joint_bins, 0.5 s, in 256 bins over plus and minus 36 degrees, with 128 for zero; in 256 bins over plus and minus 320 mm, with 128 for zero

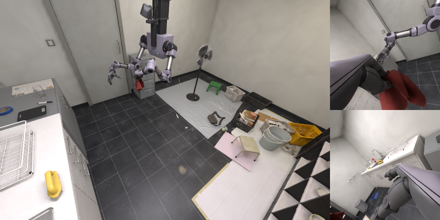R joints 28 0 85 64 -65 24, 638 -54 1055, -6 97 -25, 100 6 0, 96, tips 15 -12 123, 26 105 124, 5 106 125, -16 106 122, -40 102 103. L joints 29 18 115 70 -102 -32, 515 181 1109, 9 -27 -96, -34 90 -29, 0, tips 16 -38 125, 21 -54 127, 5 -52 126, -11 -47 122, -28 -49 110. Torso joints 518. Base. Camera 1252 1153 1747, -59 -47 -66, -66 75 6

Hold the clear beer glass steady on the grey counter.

127 128 129 128 128 128 255 128 128 128 128 128 128 128 128 128 128 128 128 128 128 128 127 129 129 129 128 128 0 128 128 128 128 128 128 128 128 128 128 128 128 128 128 128 128 160 102 122
